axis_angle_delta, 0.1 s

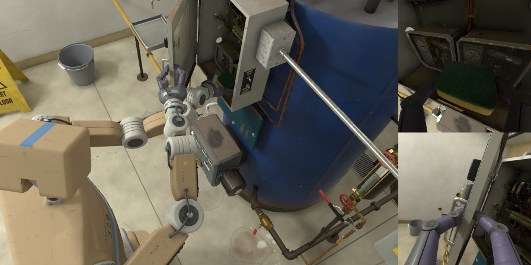R 480 295 683, 36 93 7, 89 -37 25, 0, tips 0 -6 145, 0 10 146. L 734 309 480, 83 37 -41, 41 -91 0, 81, tips 0 52 146, 0 -45 147. Camera 155 -467 1512, 29 48 -83, 88 -47 3

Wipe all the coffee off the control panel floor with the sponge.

right position: -0.1 0.0 0.0; rotation: -0.39 -0.39 0.83 0.4; thumb: 0.0 1.8 -1.1; index: 0.0 -2.9 -1.7
left position: 0.0 0.0 0.0; gripper: 6.6; thumb: 0.0 -0.4 0.0; index: 0.0 0.6 0.0
